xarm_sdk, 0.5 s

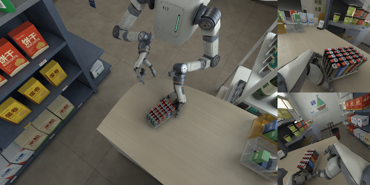R 400 61 131, 31 81 -50, 93 -37 -2, 37, tips 15 11 124, 15 82 125, 7 44 74, -10 40 66, -22 39 59. L 437 222 15, 66 -23 -72, -34 -94 0, 72, tips 15 12 123, 15 -105 124, 6 -43 74, -10 -41 64, -22 -41 57. Camera 801 283 833, -38 -28 -88, -55 83 -2
right.set_servo_cartesian([400.5, 60.8, 131.3, -178.2, -60.0, 67.0])
right.set_gripper_position(324)
right.move_thumb(15.2, 11.2, 124.1)
right.move_index(15.5, 82.0, 125.5)
right.move_middle(6.6, 43.6, 74.4)
right.move_ring(-10.0, 39.8, 65.9)
right.move_little(-21.8, 38.9, 59.2)
left.set_servo_cartesian([436.7, 222.2, 14.6, -179.7, -44.2, -20.1])
left.set_gripper_position(636)
left.move_thumb(15.1, 12.4, 122.9)
left.move_index(15.0, -105.5, 123.7)
left.move_middle(6.1, -43.3, 73.6)
left.move_ring(-10.3, -41.2, 63.7)
left.move_little(-22.1, -40.7, 57.1)

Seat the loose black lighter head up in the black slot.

right.set_gripper_position(326)
right.move_thumb(15.5, 11.3, 124.1)
right.move_middle(6.6, 43.6, 73.6)
right.move_ring(-10.0, 40.0, 65.4)
right.move_little(-21.6, 38.9, 59.1)
left.set_servo_cartesian([433.3, 223.6, 16.5, -179.6, -44.2, -20.1])
left.move_thumb(15.2, 12.5, 122.5)
left.move_index(15.0, -105.4, 123.9)
left.move_middle(6.1, -43.6, 73.4)
left.move_ring(-10.2, -40.6, 65.4)
left.move_little(-21.2, -39.5, 59.0)
